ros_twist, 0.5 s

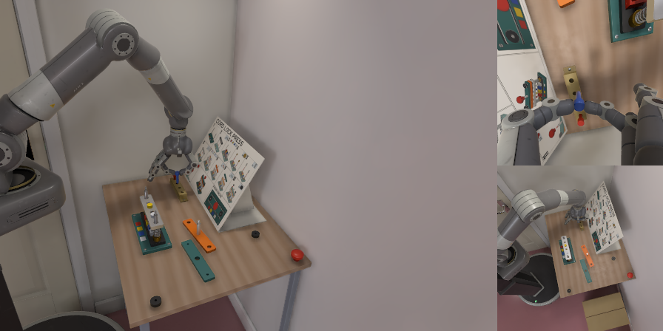R 606 -63 884, -3 3 -100, -70 71 4, 13, tips 0 -21 157, 30 102 174, 0 15 159, -30 101 174. Base. Camera -228 -884 1543, 77 45 -46, 54 -84 9

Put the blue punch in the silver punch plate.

twist: {linear: {x: -0.212, y: -0.090, z: 0.081}, angular: {x: -0.01, y: 0.01, z: -0.05}}
gripper: {position: 0.000}
thumb: {thumb_x: 0.000, thumb_y: 0.000, thumb_z: 0.000}
index: {index_x: 0.000, index_y: -0.014, index_z: 0.006}
middle: {middle_x: 0.000, middle_y: 0.000, middle_z: 0.000}
ring: {ring_x: 0.000, ring_y: -0.010, ring_z: 0.005}
cmd_vel: {linear: {x: 0.000, y: 0.000}, angular: {z: 0.000}}
